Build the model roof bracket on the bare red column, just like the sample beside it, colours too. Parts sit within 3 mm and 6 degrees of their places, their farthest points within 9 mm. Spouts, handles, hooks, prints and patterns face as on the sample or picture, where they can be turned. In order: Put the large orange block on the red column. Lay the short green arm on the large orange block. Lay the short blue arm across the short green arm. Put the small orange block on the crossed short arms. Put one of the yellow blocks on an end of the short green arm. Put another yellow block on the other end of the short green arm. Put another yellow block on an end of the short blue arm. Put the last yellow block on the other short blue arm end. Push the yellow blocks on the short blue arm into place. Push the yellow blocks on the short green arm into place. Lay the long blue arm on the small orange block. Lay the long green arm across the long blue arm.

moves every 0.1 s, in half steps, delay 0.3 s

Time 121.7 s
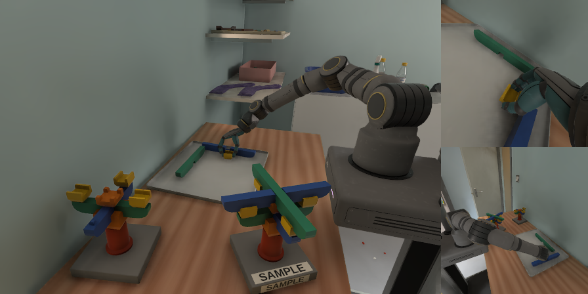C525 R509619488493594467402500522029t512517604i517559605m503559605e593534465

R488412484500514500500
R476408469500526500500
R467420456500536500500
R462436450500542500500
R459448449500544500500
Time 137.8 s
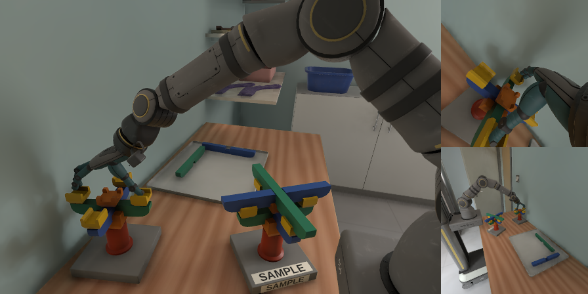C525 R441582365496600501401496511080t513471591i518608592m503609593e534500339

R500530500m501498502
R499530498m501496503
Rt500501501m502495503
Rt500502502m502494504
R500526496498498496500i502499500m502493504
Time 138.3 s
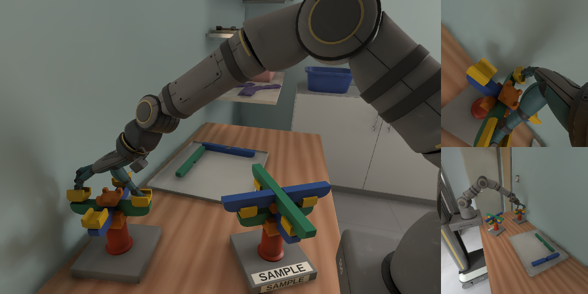C525 R442584365495600501401495512080t513470590i517608592m502612590e534501340

Rm503492505
Rt501503503
Rt501504503i503499501m503491506
Rt501504504m503490507
Rm503489507
Rt501505504i503499501
Rm503488506
R502526495t500506504m502487507
R502522495
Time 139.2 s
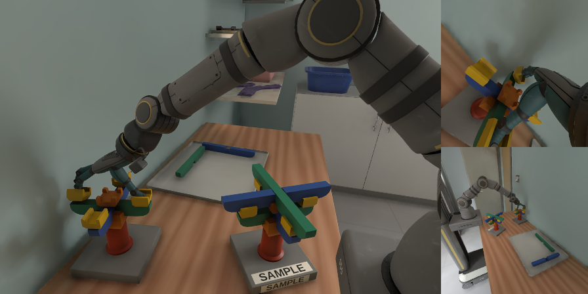C525 R441584365494600501401494512080t513469589i518607592m503612591e534501340

R502518495m502486507
R502514495t500505504m502485507
R502512495
R502508495m502484507
R502506495i503500500
R502504495i503501500
R500500496
R499494498m499493503
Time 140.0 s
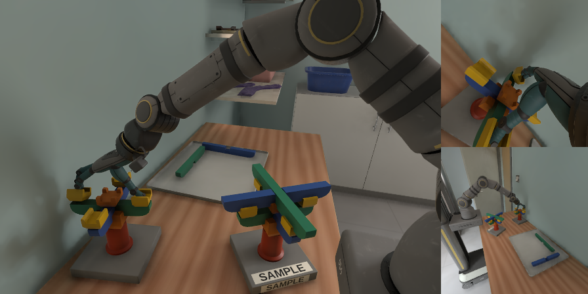C525 R442584365494600501401494512080t513470590i518607592m504608593e534501340

R499488498t501502501i502501499m499495503
R500482500t501500500i502502498m498497501
R502478499t500498499m498501500
Ri500501499m497506497
R501492502t500498499i498500500m498508496
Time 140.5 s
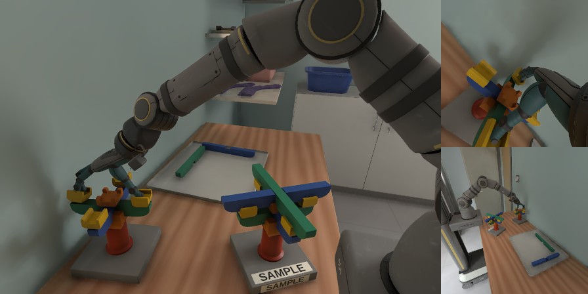C525 R441582365496600500401496511080t513474592i519607593m507599598e534500339

Rm499507496
hold
hold
hold
Rm500501500
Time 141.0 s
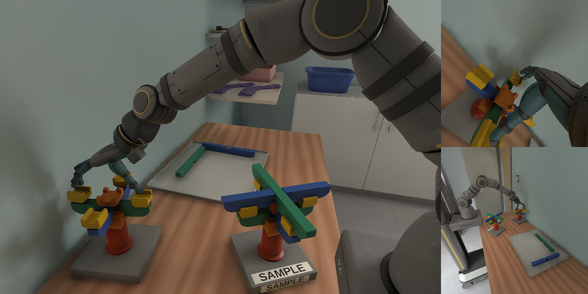C525 R442580365496600500401496511080t513471591i518608591m503607594e535499338

hold
hold
hold
hold
R499498498
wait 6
R501502502500498500500
R500504500500494500500
R500504500500492500500
R500504500500492500500
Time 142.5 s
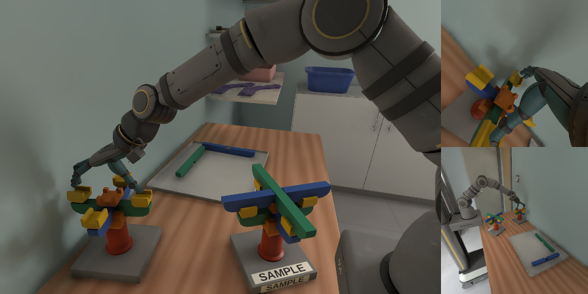C525 R442580364496600500401496511080t513471591i518608591m503608593e535499338

R500504500500492500500
R500504500500492500500
R500506500
R500508500
R500510500
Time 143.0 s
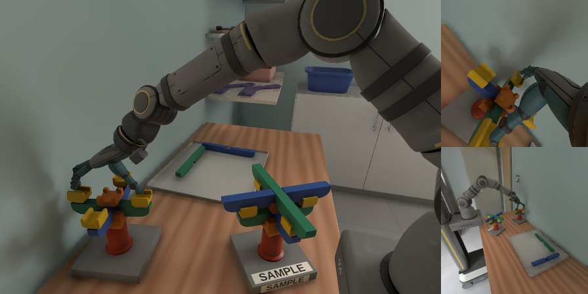C525 R442581364496600500400496506080t513471591i518608591m503608593e535500341

R500510500
R500512500i500499501
R501512502
Ri499498502
Ri500498501
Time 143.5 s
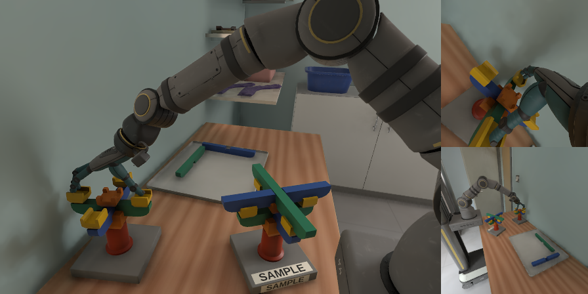C525 R441583364496600500400496504080t513471591i518609591m503608593e535501341

Ri500498501
hold
Rm499499500
R500502500i501498501
hold
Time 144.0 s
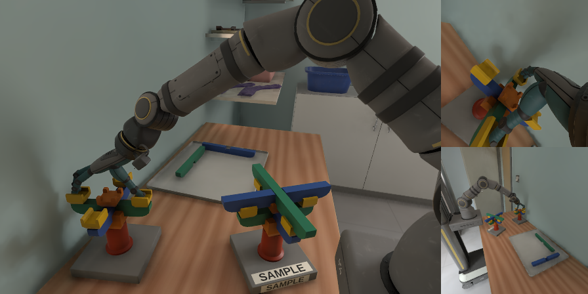C525 R442584364496600500400496504080t513471591i517608592m504609593e535502342

hold
R500506500i502499501m499499501
R500510500i502500501
R500512500
R500514500
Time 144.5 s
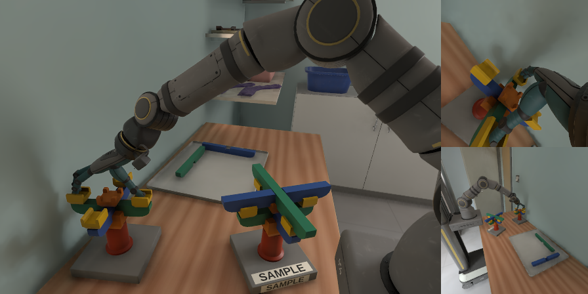C525 R441584364496600500400496504080t513471591i517607592m504608592e535502342

R500518500
R500520500
hold
R500518500t500501502m498499501
hold
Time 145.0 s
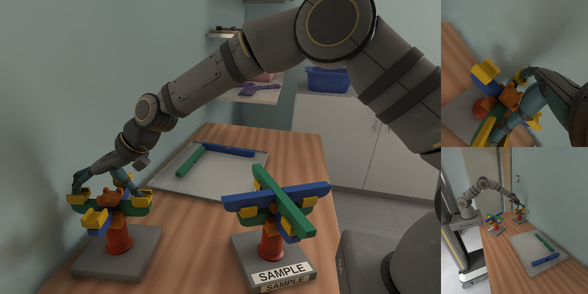C525 R442585364496600501400496504080t513470590i517608592m504609593e534502342

Rt500502502i503499500m497499501
hold
Rt499502502
Rm497498502
Rt500503503
Rm496498502
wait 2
R500522500t500504503i504499501
hold
R500518500
R500514500
R500510500m496497502
R500510500498502501500
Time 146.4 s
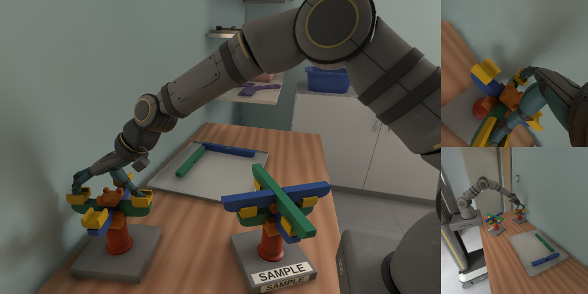C525 R442585364497600501400496504080t513470590i517608592m504609593e534502342

hold
R500510500498504501500m495497501
Ri505500501
R500510500500504500500
R500510500500504500500t501504503
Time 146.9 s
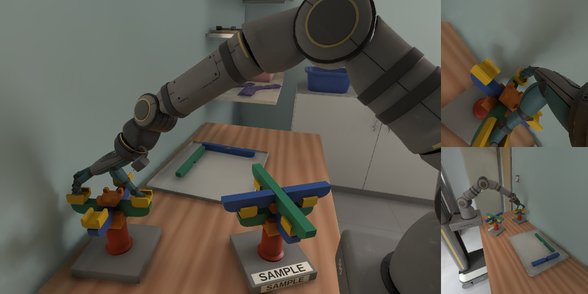C525 R441584364497600500400497505080t512470590i517607592m504608593e534502341

R500510500500504500500
R501510502499504503500
R501510502499506503500m495497502
Ri505499500
R498510501500504500500
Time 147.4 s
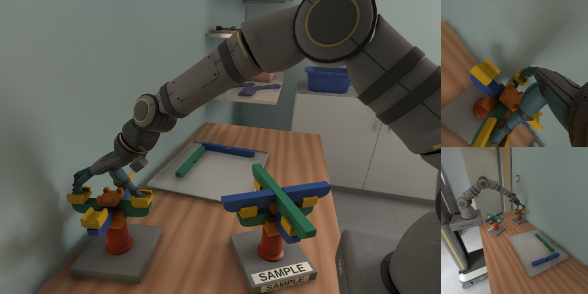C525 R442584364497600500400497508080t512470590i517608592m504608593e534502340

R498510501500504500500t502504503
hold
R500510500
Rm495498501
hold
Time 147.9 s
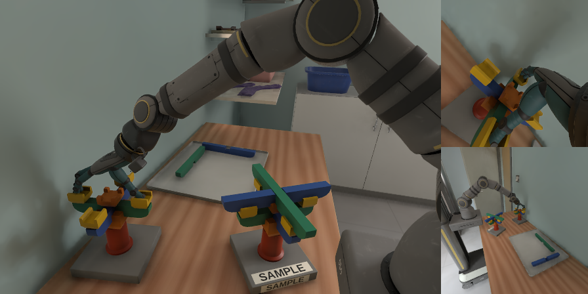C525 R441584364496600501401496511080t512470590i518607592m504608593e533501340

Ri505500500
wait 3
Rm494498501
R500504500500502500500i506500501
R500494500
R500466500498502501500m494498500
R504436504498504501500t501504504i503497503m497495503
R516424519495514503500t500506505i501492506m499491506
R529434532490526503500t499509506i500487508m500489508
R542462544486536503500t499508505i498485509m502489508
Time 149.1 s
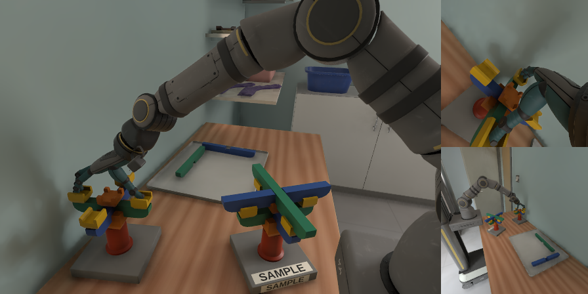C525 R442582364497600500401497511080t514473593i518607593m503607594e535499338

R547484550484540503500t499507504i499487507m501489506
R548498552485542505500t500505503i499488505m501488504
R548504552485542505500t500505503i500488503m500488502
R549506549487542506500t500506503i500491501m500489501
R550510551486542507500t500507503i500489500m500488500
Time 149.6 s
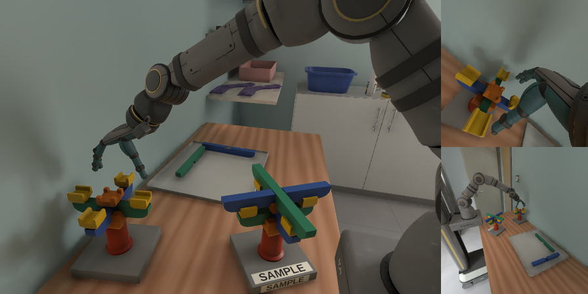C525 R449571372494600493406497533080t513483600i518590604m503591604e541493336

R549512549487540509500t500511503i500490500m500488500
R550514551487540509500t500511502i500490500m500488500
R549514549488540508500t500509501i500490500m500488500
R551516549488542508500t500510500i500491500m500495500
R551516549489542510500t500509500i500495500m500494500
